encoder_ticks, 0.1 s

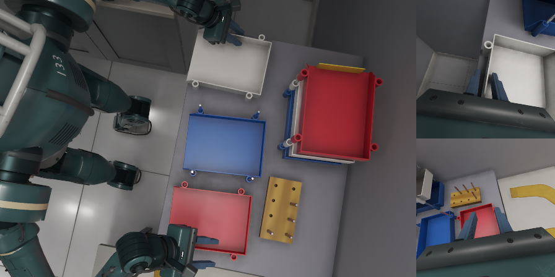R joints 41 55 -28 131 43 -91 -133, 487 -260 198, 72 2 -70, 2 -100 -1, 40. L joints -3 33 4 123 -152 77 13, 458 329 24, 64 -2 -77, -3 -100 -1, 24. Torso joints 449. Base. Camera 453 -116 1100, -2 12 -99, 98 19 0
2513,2673,1730,3537,2542,1016,538,40,2013,2424,2090,3451,316,2930,2199,24,449,0,0,2048

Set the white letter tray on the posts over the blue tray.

2512,2673,1730,3537,2542,1016,538,40,2018,2425,2089,3449,320,2937,2200,0,449,0,0,2048
